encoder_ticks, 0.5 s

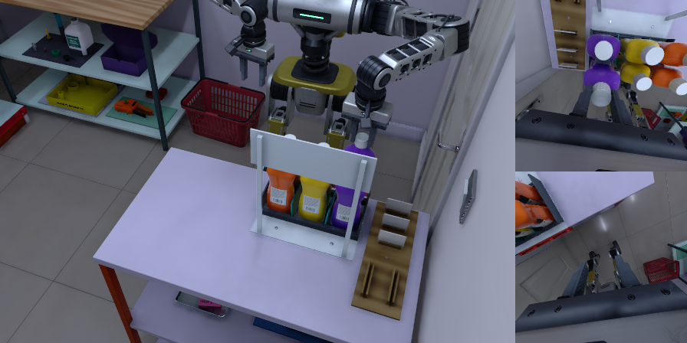R joints 133 34 -115 120 -59 76 87, 339 -109 264, 1 -1 -100, -22 -98 0, 50. L joints 115 38 -109 76 -69 95 27, 507 240 270, -7 1 -100, -14 -99 0, 33. Torso joints 479. Base. Camera 1470 290 1103, -66 -23 -72, -32 95 0
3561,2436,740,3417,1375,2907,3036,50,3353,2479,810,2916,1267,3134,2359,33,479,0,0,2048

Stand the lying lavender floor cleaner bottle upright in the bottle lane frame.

3562,2437,740,3419,1374,2907,3037,50,3293,2486,797,2935,1234,3070,2365,23,479,0,0,2048
